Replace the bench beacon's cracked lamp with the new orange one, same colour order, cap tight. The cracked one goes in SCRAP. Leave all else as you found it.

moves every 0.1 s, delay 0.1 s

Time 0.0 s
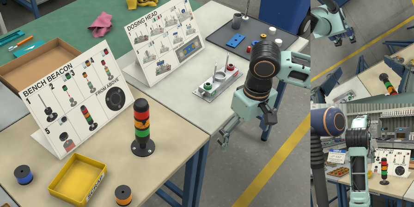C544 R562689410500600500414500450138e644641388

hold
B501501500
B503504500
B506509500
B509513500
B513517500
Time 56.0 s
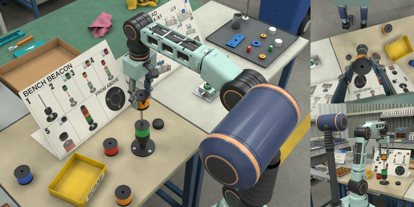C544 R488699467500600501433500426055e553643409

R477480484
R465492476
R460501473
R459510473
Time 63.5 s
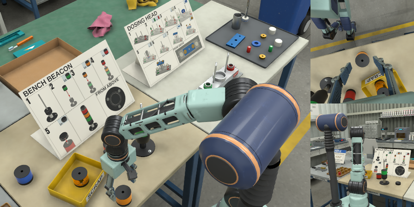C544 R472750410500600500433500426080e551643399

hold
R500504500
R500510500
R500517500
R500522500
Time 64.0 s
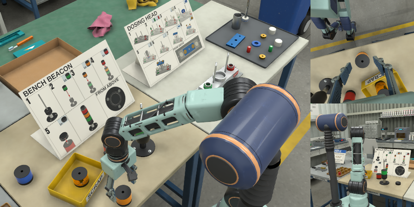C544 R472753410500600500433500426080e550643399

R500521500
R500517500
R500511500
R500507500
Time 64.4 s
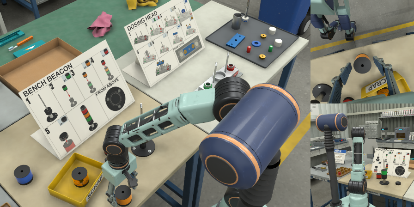C544 R472762410501600500433500426080e545644402

hold
R500501500
hold
hold
R500500500500500500464
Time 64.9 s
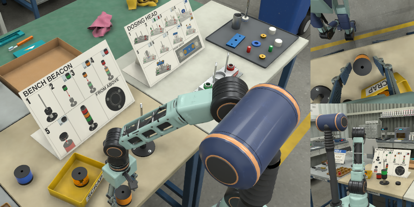C544 R472763410500600500433500426080e545644402

hold
hold
hold
hold
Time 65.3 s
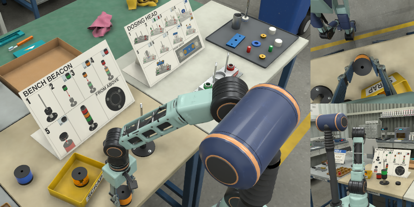C544 R472763410500600500433500426054e545644402

hold
R500499500
R500494500
R500486500
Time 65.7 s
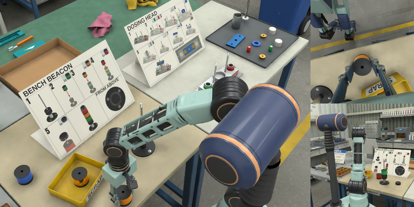C544 R472762410500600500433500426054e545644401

R500473500
R500461500
R501454501
R501450504
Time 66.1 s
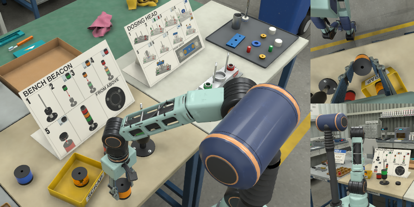C544 R472750410500600500433500426054e550643399

R503450510
R505452517
R506455524
R508458529
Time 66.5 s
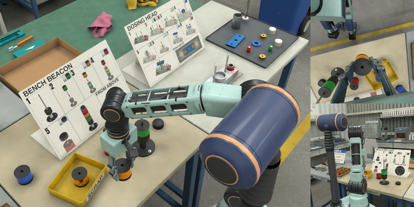C544 R474728415500600500433500425054e558641395

R509461532
R508461533501500500500
R508461533
R509462533
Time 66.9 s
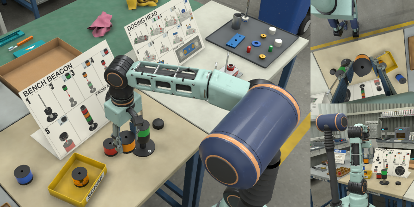C544 R478708431500600500433500425054e559641396

R510466537
R511471541
R513479545
R513488546
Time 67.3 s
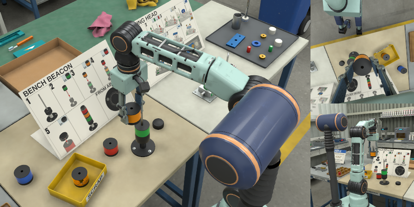C544 R483695448500600500433500425054e556642402

R512496544
R511502538
R508510527
R504515516
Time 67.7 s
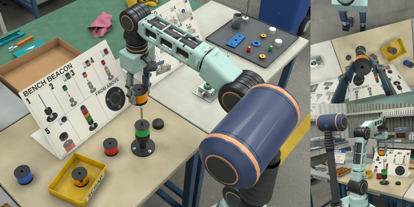C544 R487694464500600500433500425054e553643407

R501514506
R501509502
R500504500
hold
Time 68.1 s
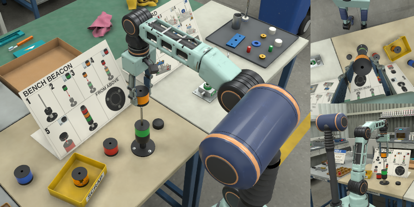C544 R488700467500600501433501425054e552643408

hold
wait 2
R500502500
R501504499
R500504499
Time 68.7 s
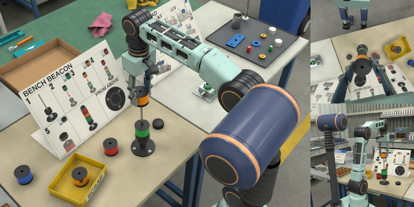C544 R488701466500600501433501425054e553643408

R500504500
R500505500
R500505500
R500504500
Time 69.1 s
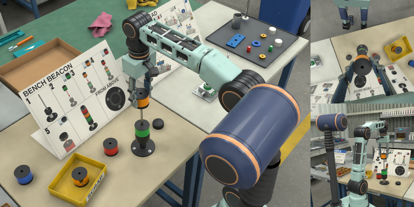C544 R488703466500600501433501425054e553643407

R500504500
hold
hold
hold
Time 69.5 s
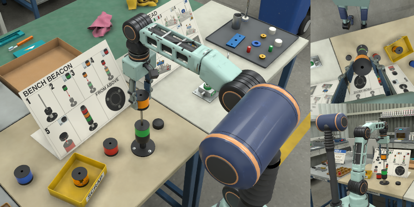C544 R488704466500600501433501426054e553643407

R500505500
R500511500
R500520500
R500528500
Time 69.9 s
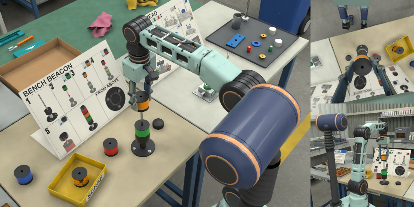C544 R488706466500600501433501425054e553643407

R500533500
R500533500
R500528500
R500524500
